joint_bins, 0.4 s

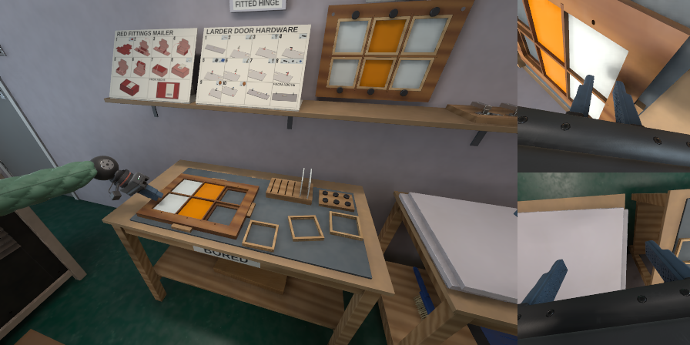R joints -59 85 81 126 101 -109 33, 485 -559 287, 0 0 -100, 0 100 0, 110. L joints 67 80 -77 102 117 -56 6, 720 493 56, 25 -59 -77, 14 80 -58, 28. Torso joints 445. Base. Head 6 32. Camera 146 9 566, 84 9 -53, 10 -99 0

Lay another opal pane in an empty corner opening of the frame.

128 128 128 128 128 128 128 255 129 129 129 128 128 127 129 65 128 128 128 128 128 128
